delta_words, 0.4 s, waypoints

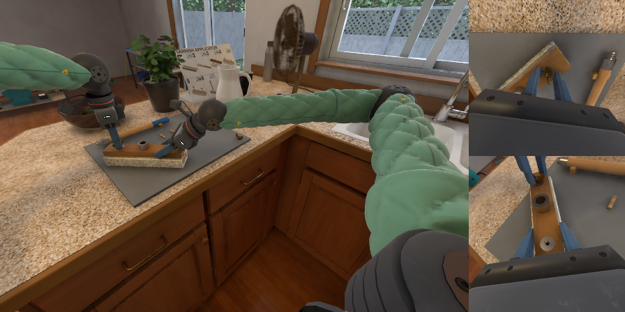R -229 347 532, -82 58 4, 5 0 100, 48. L -369 323 537, 0 100 0, -56 0 83, 28. Base. Camera 407, 0 57 82, 100 0 0

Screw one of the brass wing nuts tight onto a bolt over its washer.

R right 0 tipaway 0 close 10 L down 2 near 1 cw 21 close 17 B500500500
